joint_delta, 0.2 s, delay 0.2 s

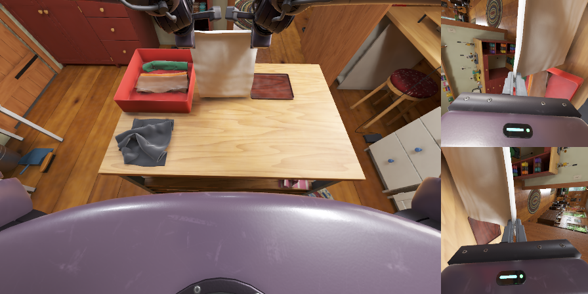R joints 126 27 -121 97 -52 -19 67, 665 -111 325, 81 1 -59, 59 -1 81, 5. L joints 127 23 -124 95 -50 -18 70, 666 96 324, 81 -2 -59, -59 -1 -81, 5. Torso joints 710. Base. Head 0 63. Camera 99 0 604, 46 0 -89, 0 -100 0

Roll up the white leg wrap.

R495531486605487465555499 L494526492604483463558499 T499 B500500500
